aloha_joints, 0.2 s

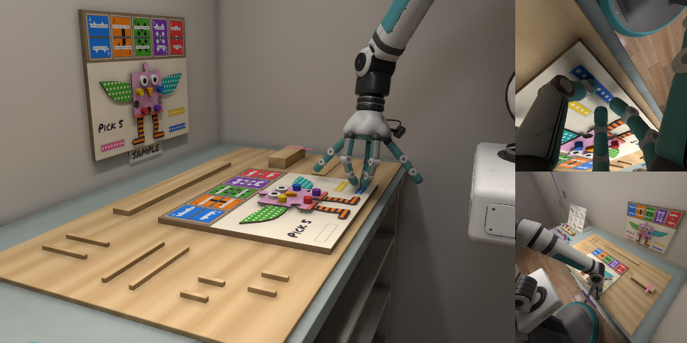R joints 32 13 132 19 45 -136, 383 -131 44, 0 27 -96, 0 96 27, 24, tips 0 -22 148, 113 -37 129, 11 15 147, -11 15 147, -113 -36 129. Torso joints 642. Base. Camera 174 867 336, 40 -88 -27, -91 -42 0
[0.555, 0.223, 2.307, 0.330, 0.789, -2.381, 0.15, 0.000, -0.022, 0.148, 0.113, -0.037, 0.129, 0.011, 0.015, 0.147, -0.011, 0.015, 0.147, -0.113, -0.036, 0.129, 0.642, 0.000, 0.000, 0.000]

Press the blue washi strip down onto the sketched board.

[0.565, 0.272, 2.302, 0.342, 0.753, -2.409, 0.15, 0.000, -0.021, 0.148, 0.113, -0.037, 0.129, 0.011, 0.016, 0.147, -0.011, 0.016, 0.147, -0.113, -0.036, 0.129, 0.642, 0.000, 0.000, 0.000]
